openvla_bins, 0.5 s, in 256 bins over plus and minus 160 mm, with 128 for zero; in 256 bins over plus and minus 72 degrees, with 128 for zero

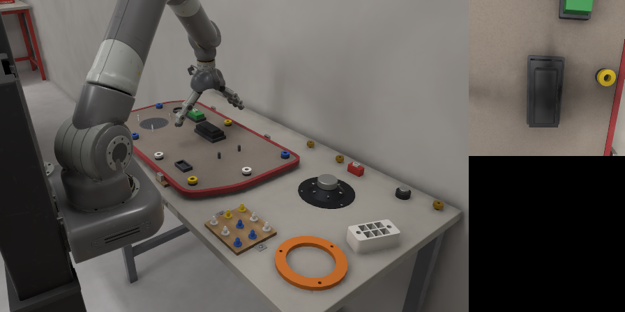R -89 -142 1401, 1 82 57, 80 -35 49, 152, tips 0 -119 157, 30 118 160, 0 116 161, -30 118 160. Base. Camera 1516, -2 -87 -48

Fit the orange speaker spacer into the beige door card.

141 144 102 127 120 123 255 128 139 137 128 115 137 128 116 137 128 114 138 128 128 128
